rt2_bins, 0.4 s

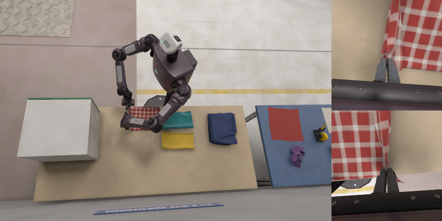R 401 -48 884, 10 10 -99, 89 -46 4, 3. L 490 107 885, -2 -13 -99, -89 45 -4, 3. Base. Camera 591 596 2686, -25 -24 -94, -86 50 10

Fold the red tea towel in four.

0 109 139 145 125 121 128 253 109 138 145 125 122 128 254 128 128 128
